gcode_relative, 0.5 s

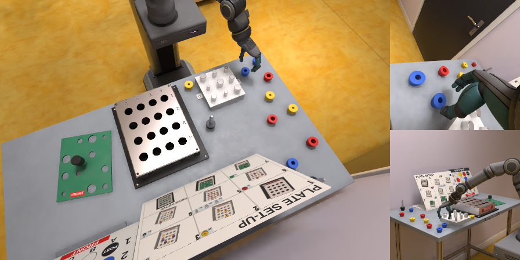R 525 199 56, 0 0 -100, 92 40 0, 46, tips 13 10 105, 18 69 106, 3 69 105. Base. Camera 926 -187 660, -35 13 -93, 39 92 -1

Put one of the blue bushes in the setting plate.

G91 G1 X-2.1 Y2.7 Z-15.4 A0.0 B0.0 C0.0 S46.4
